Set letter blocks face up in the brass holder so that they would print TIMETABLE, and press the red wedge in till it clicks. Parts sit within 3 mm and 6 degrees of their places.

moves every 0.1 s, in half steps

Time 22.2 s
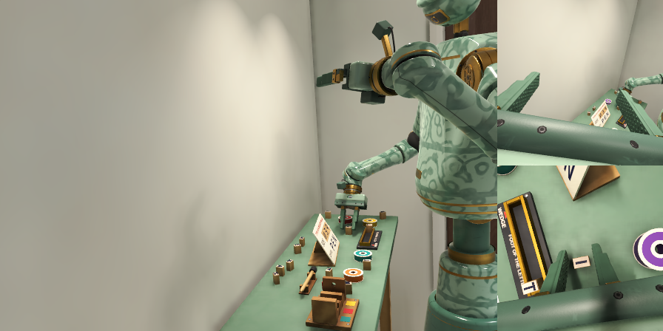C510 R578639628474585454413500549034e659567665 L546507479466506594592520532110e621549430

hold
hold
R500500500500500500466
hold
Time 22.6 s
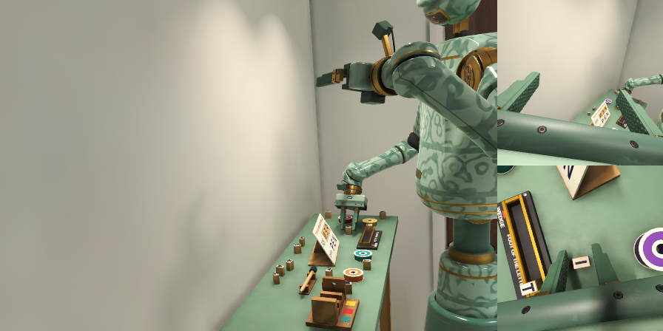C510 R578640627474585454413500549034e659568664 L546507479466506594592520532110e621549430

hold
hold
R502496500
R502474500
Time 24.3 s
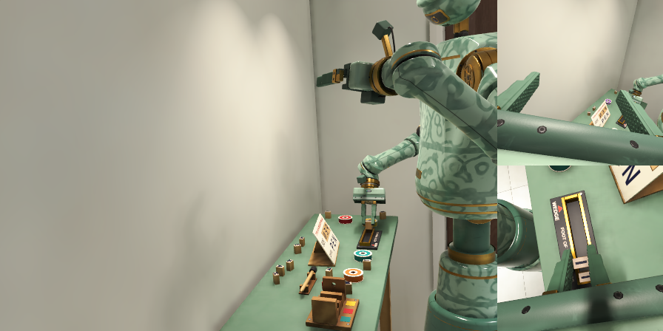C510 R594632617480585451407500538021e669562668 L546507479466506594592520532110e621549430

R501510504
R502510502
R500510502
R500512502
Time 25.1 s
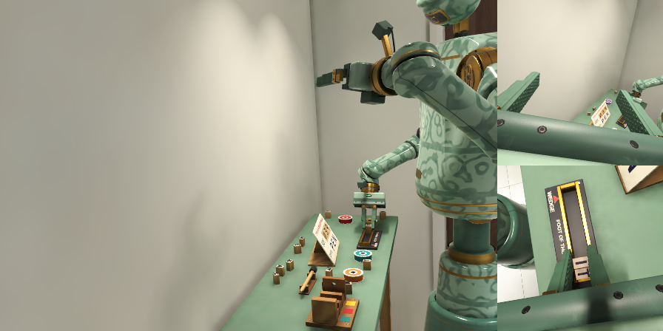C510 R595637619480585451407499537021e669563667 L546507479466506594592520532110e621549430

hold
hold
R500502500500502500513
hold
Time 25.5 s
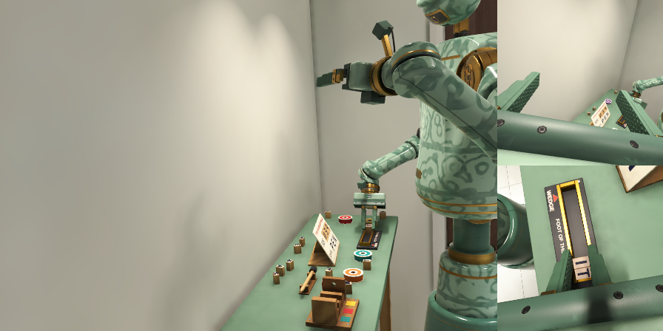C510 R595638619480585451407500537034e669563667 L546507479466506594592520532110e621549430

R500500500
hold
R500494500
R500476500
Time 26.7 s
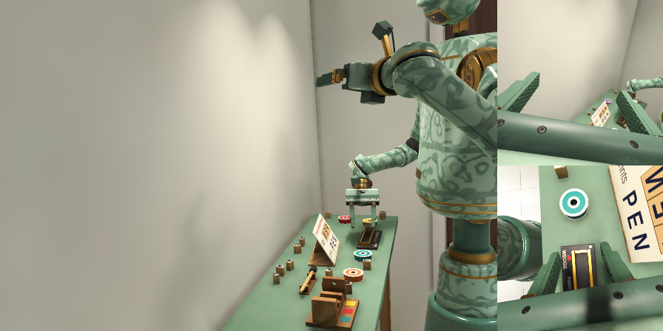C510 R583627593487585449403500525056e653573657 L546507479466507594592520532110e621549430

R461498412498488500500
R461498412498488500500
R462496416500488502500
R468496429500490502500
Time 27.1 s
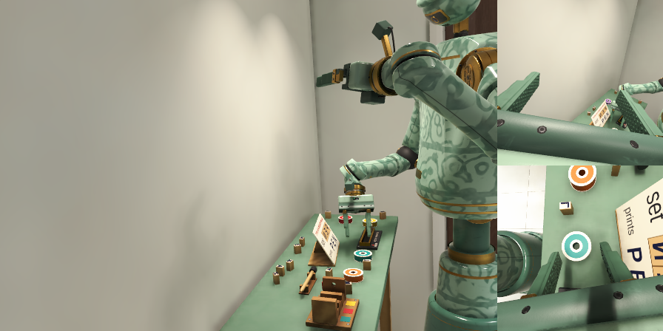C510 R574627574492584447401500515056e639579643 L546507479466507594592520532110e621549430

R475498445500492500500
R487498469
R497498491
hold
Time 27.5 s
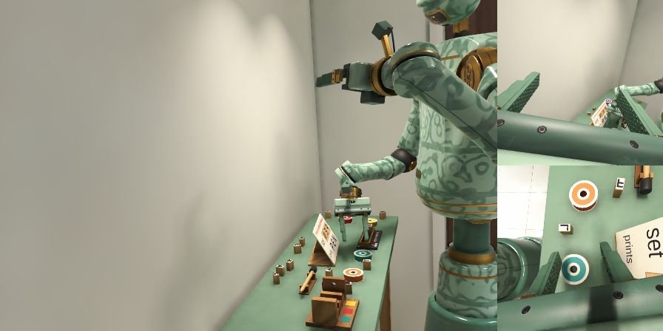C510 R570626566494584447401500511056e633580637 L546507479466506594592520532110e621549430

hold
hold
hold
B501503500
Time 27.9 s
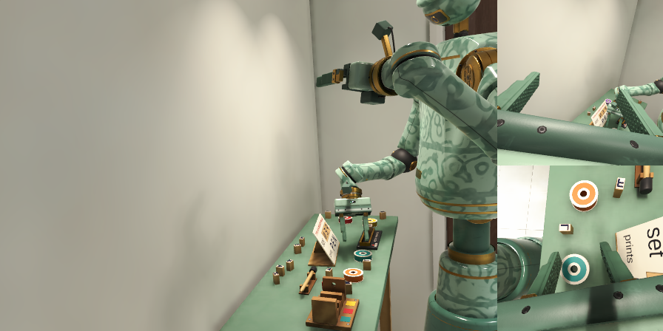C510 R570626566494584447401500512056e633580637 L546507479466506594592520532110e621549430

B502510500
B505521500
B507531500
B509539500
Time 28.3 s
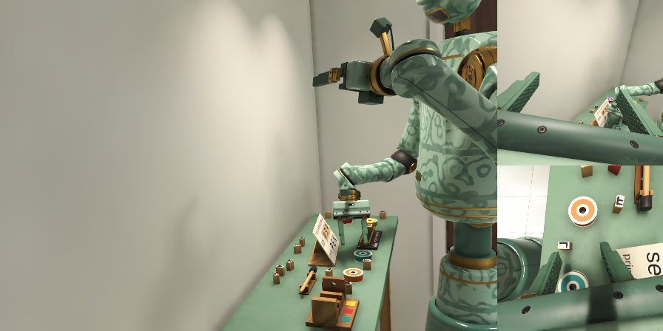C510 R566626556494584446401500512056e630580629 L542507469466507594592520532110e618549422

B510544500
B511547500
B511547500
B510544500
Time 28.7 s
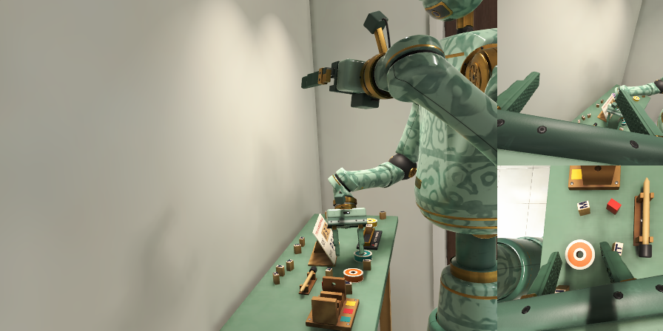C510 R558626536494584447401500512056e622580610 L534507449466506594592520532110e610549402

B509539500
B508532500
B505522500
B502511500
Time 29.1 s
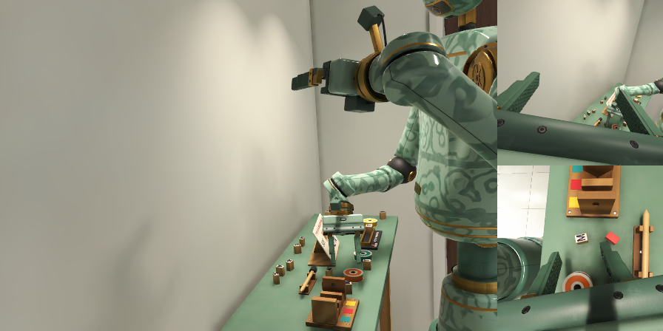C510 R553627524494584447401500512056e616580596 L529507437466506594592520532110e605549388

hold
hold
hold
hold
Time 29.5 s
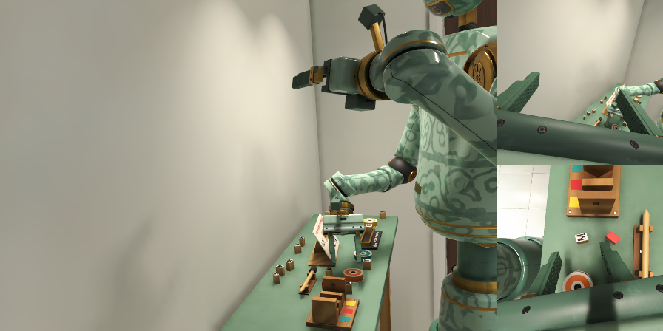C510 R554626525494584446401500512056e616580596 L530507438466507594592520532110e605549388

hold
hold
hold
hold
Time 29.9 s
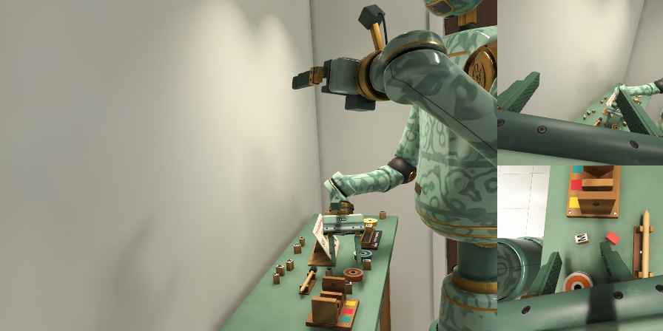C510 R554626524494584446401500512056e616580595 L530507437466506594592520532110e605549388

hold
R500500498500500500478
R498510489
R496520479
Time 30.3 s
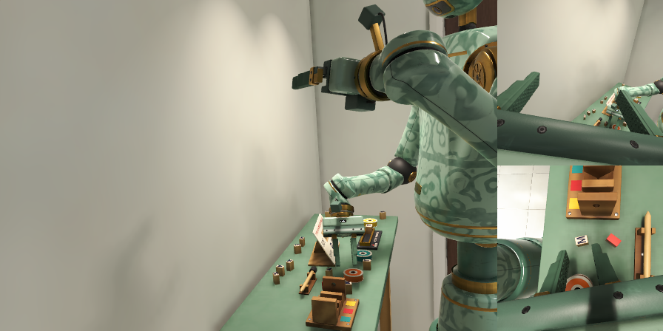C510 R553628522494584446401500512034e616580594 L530507437466506594592520532110e605549388

R494526477
R495530481498498500500
R497534485
R498536489
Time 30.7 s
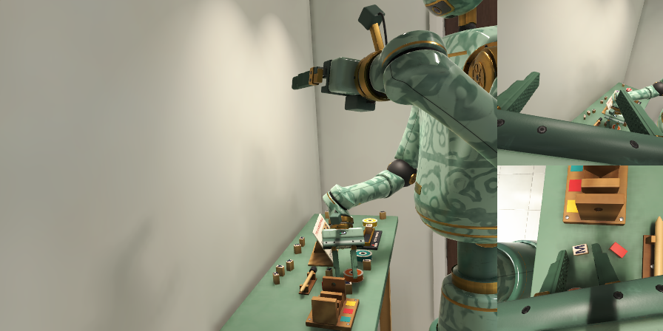C510 R552635518495584445401500510034e615581589 L530507437466506594592520532110e605549388

R501528494
R502518498
R500510500
hold
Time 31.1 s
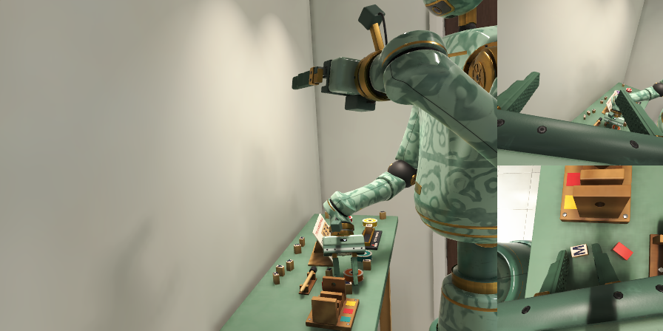C510 R552639518495584446401500510034e615581588 L530507437466506594592520532110e605549388

hold
R500498500500500500466
hold
hold
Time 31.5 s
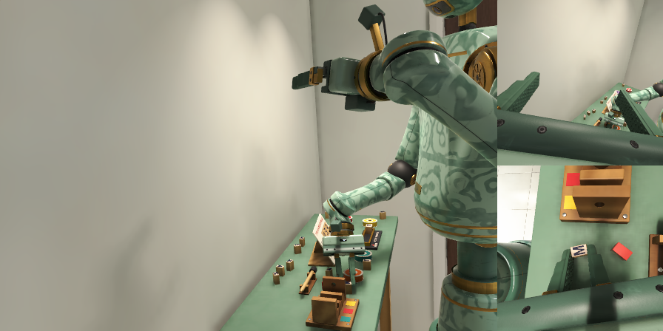C510 R552639518495584446401500510021e614581588 L530507437466506594592520532110e605549388

hold
R500496500
R502472500
R504446503500504500500
R506434513500514500500
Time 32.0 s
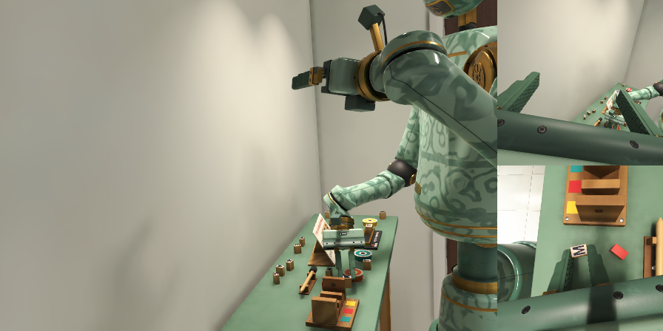C510 R552633518494584446401500512021e615581590 L530507437466506594592520532110e605549388

R508434526500526500500e530502526
R509458532500532500500
R510484534500536500500
R510498536500538500500
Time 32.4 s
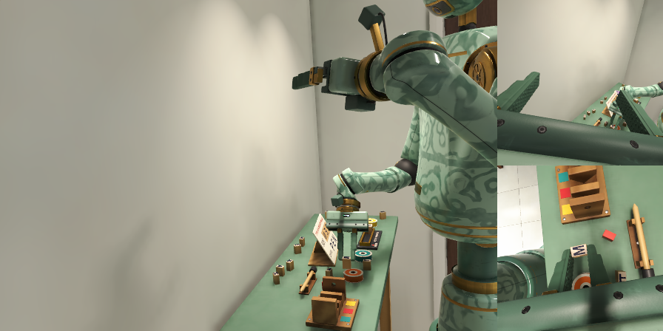C510 R554623525481584449406500535021e623581595 L530507437466506594592520532110e605549388

R512500537500538500500
R512500537500538500500
R509500538500538500500
R509500538500538500500e557502490
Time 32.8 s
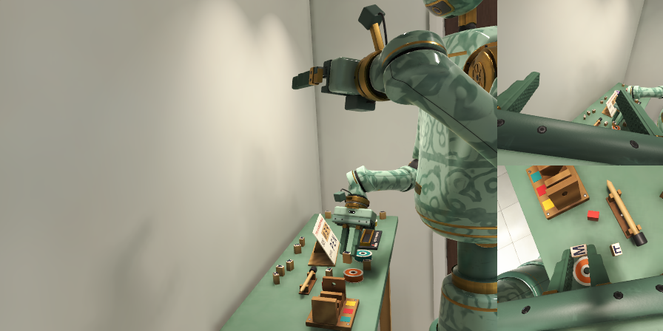C510 R556623533467584457421500561021e635582596 L530507437466506594592520532110e605549388

R511500539500538500500e557502486
R512502537502538500500
R512500537500538500500
R511498539500538502500
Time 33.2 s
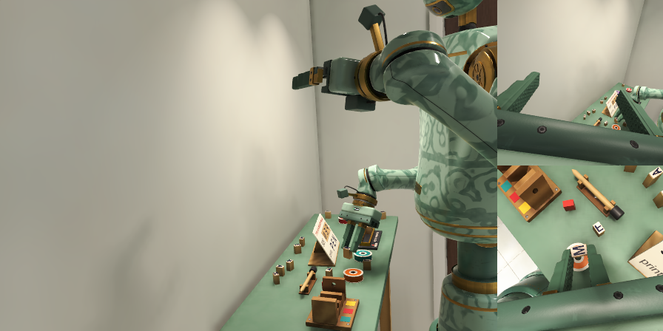C510 R559624542456584468442501581021e647582593 L530507437466506594592520532110e605549388

R513500539500538500500
R513502539500538500500
R511500539502536500500
R513500539502538500500
